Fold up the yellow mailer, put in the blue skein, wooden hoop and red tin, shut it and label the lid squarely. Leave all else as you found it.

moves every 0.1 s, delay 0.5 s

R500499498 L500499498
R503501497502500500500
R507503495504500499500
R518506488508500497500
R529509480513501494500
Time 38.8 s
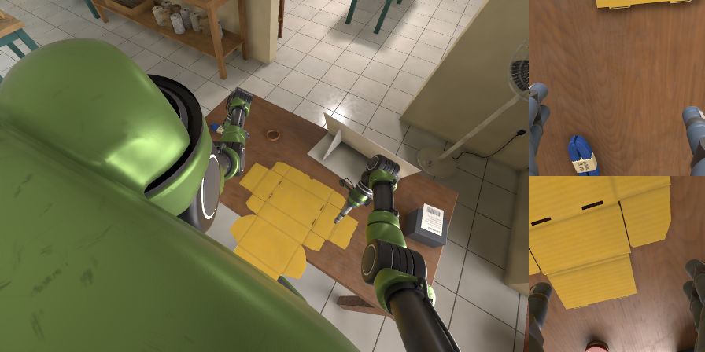C561 R587708335500600500570500572126t500425646i512574647m488574647e572627269 L468708415500600500430500428126t500575645i512426647m488426647e475632343

R538509470519501491500
R540505462524501488500 L500498498
R539497453525500486500
R536488446522500486500
R531480443518500486500
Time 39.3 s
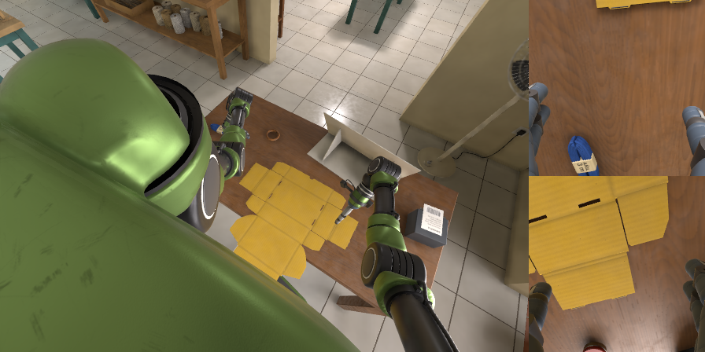C561 R590709334501600504569496572126t500425646i512574647m488574647e572632263 L468708415500600500430500428126t500575645i512426647m488426647e475632343

R525474444513501488500
R518475453510501490500
R512479465507501492500
R507487477
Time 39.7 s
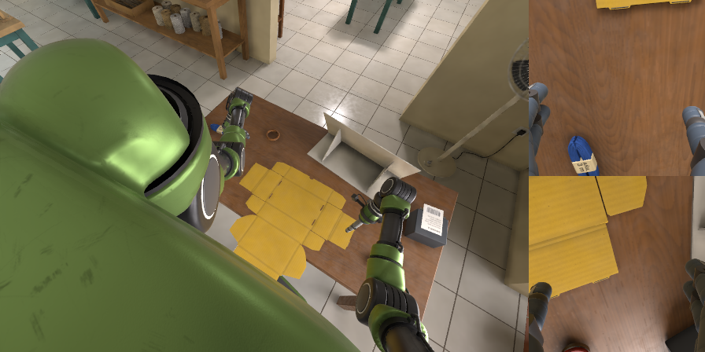C561 R602711324513595527568471567126t500425646i512574647m488574647e567646240 L468708415500600500430500428126t500575645i512426647m488426647e475632344

R503493488502500497500
R501497494501500498500
hold
R500499498
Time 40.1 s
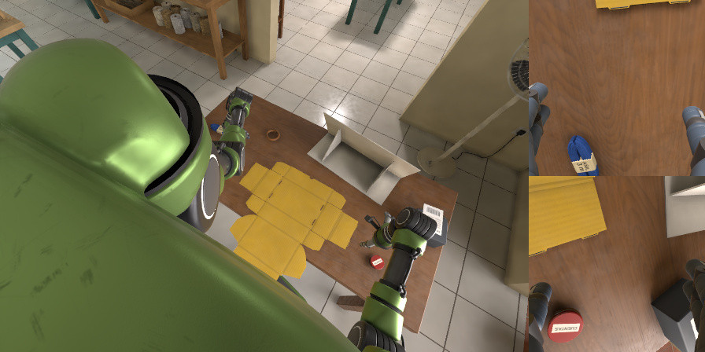C561 R610705310523589540564455562126t500425646i512574647m488574647e562650225 L468708416500600500430500428126t500575645i512426647m488426647e475632344

hold
hold
B496501502
B487505507
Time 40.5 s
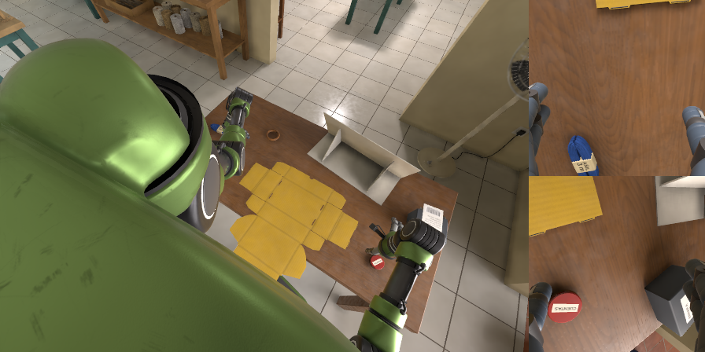C561 R611701305527586543562450560126t500425646i512574647m488574647e559651219 L468708416500600500430500428126t500575645i512426647m488426647e475632344

B473510514
B460514520
B449517525
B442520528
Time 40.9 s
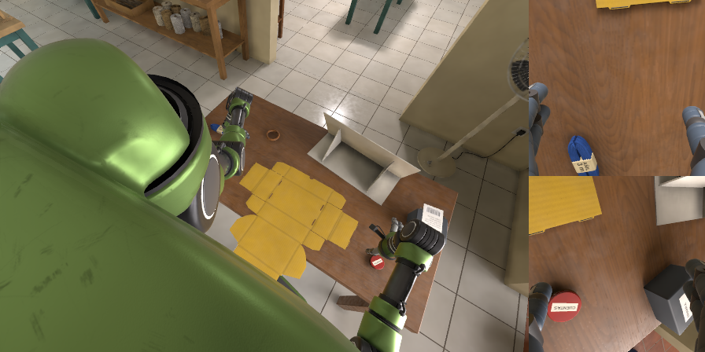C561 R611701304528586543562450560126t500425646i512574647m488574647e558651219 L468708415500600500430500428126t500575645i512426647m488426647e475632344

B439521530
B440520530
B445518528
B453516524
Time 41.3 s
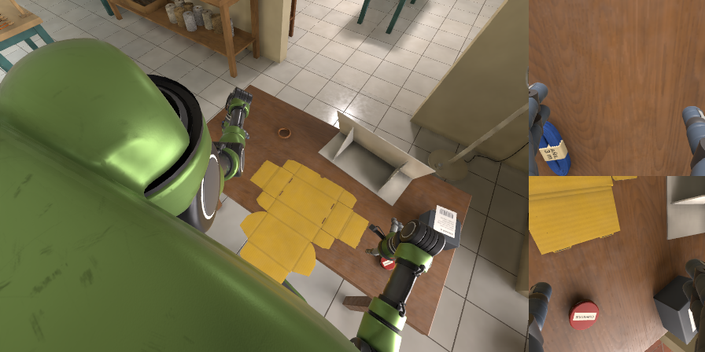C561 R610701303527586543562450560126t500425646i512574647m488574647e556652217 L466708414500600500430500428126t500575645i512426647m488426647e473633342

B463513519
B475509513
B489504506
hold
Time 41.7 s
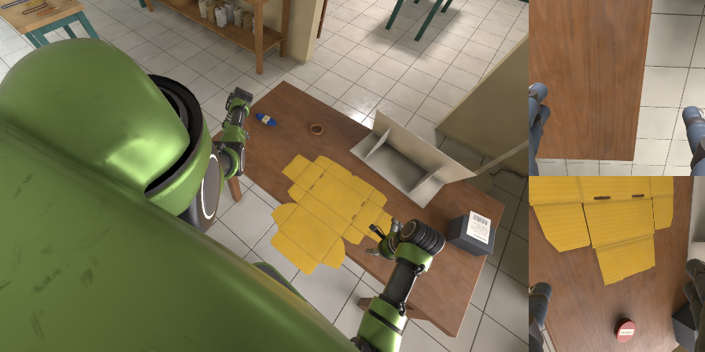C561 R612701304528586543562449560126t500425646i512574647m488574647e560651220 L469708416500600500430500428126t500575645i512426647m488426647e477632344

hold
hold
hold
hold
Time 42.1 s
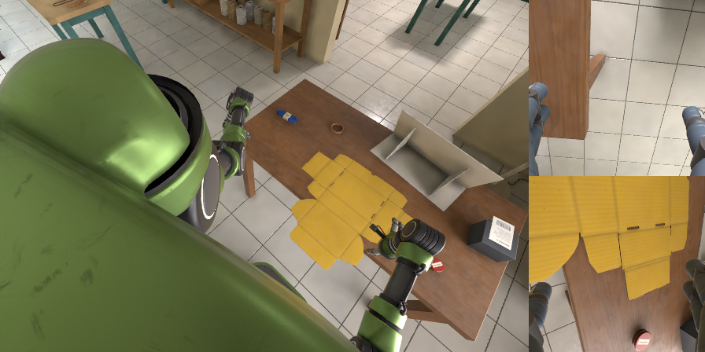C561 R613701305528585544562449560126t500425646i512574647m488574647e561651220 L470708416501600500430501428126t500575645i512426647m488426647e478632345

hold
hold
hold
hold
